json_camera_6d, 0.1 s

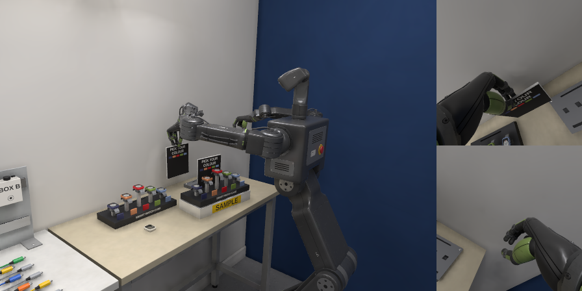R 116 -83 1968, -33 84 43, -73 -52 45, 16, tips 15 31 125, 24 62 125, 6 62 125, -10 40 66, -22 39 59. L -216 -2 1709, -3 97 23, 78 16 -61, 0, tips 15 -40 125, 24 -55 126, 6 -55 125, -10 -43 56, -22 -42 50. Base. Camera 657, 3 -97 -23
{"right": {"position": [0.116, -0.083, 1.968], "rotation": [-0.601, 0.167, -0.782, -0.728, -0.519, 0.448], "gripper": 0.016, "thumb": [0.015, 0.031, 0.125], "index": [0.024, 0.062, 0.125], "middle": [0.006, 0.062, 0.125], "ring": [-0.010, 0.040, 0.066], "little": [-0.022, 0.039, 0.059]}, "left": {"position": [-0.216, -0.002, 1.709], "rotation": [0.629, -0.160, 0.761, 0.777, 0.163, -0.608], "gripper": 0.000, "thumb": [0.015, -0.040, 0.125], "index": [0.024, -0.055, 0.126], "middle": [0.006, -0.055, 0.125], "ring": [-0.010, -0.043, 0.056], "little": [-0.022, -0.042, 0.050]}, "base": [0.000, 0.000, 0.000]}

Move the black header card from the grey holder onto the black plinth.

{"right": {"position": [0.117, -0.083, 1.968], "rotation": [-0.601, 0.167, -0.782, -0.728, -0.519, 0.449], "gripper": 0.016, "thumb": [0.015, 0.031, 0.125], "index": [0.024, 0.062, 0.125], "middle": [0.006, 0.062, 0.125], "ring": [-0.010, 0.040, 0.066], "little": [-0.021, 0.039, 0.060]}, "left": {"position": [-0.240, 0.004, 1.677], "rotation": [0.629, -0.162, 0.760, 0.777, 0.166, -0.607], "gripper": 0.000, "thumb": [0.016, -0.056, 0.119], "index": [0.022, -0.046, 0.122], "middle": [0.005, -0.049, 0.122], "ring": [-0.010, -0.043, 0.056], "little": [-0.021, -0.041, 0.051]}, "base": [0.000, 0.000, 0.000]}
